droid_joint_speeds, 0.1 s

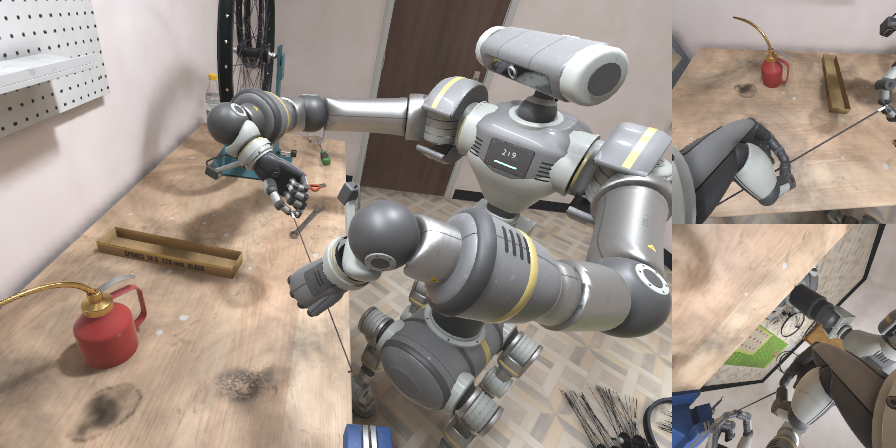R joints 90 55 -69 83 -42 88 -4, 599 -178 1088, 31 91 -29, -85 13 -50, 0, tips 14 31 90, 16 45 92, 5 36 58, -9 34 51, -18 34 47. L joints 95 16 -70 67 94 -79 39, 645 -54 1045, -59 -32 -74, -79 42 45, 0, tips 14 -33 90, 16 -43 91, 6 -37 57, -8 -34 51, -18 -34 47. Torso joints 223. Camera 938 215 1413, -64 -55 -54, -71 69 13

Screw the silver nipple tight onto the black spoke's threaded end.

[-0.31, -0.14, 0.01, -0.48, 1.12, 0.07, 1.20, 1.00, 0.000, 0.000, 0.000, 0.000, 0.000, 0.000, 0.000, 0.000, 0.000, 0.000, 0.000, 0.000, 0.000, 0.000, 0.000, 0.00, -0.01, 0.00, -0.02, 0.00, 0.00, -0.01, 1.00, 0.000, 0.000, 0.000, 0.000, 0.000, 0.000, 0.000, 0.000, 0.000, 0.000, 0.000, 0.000, 0.000, 0.000, 0.000, 0.000]
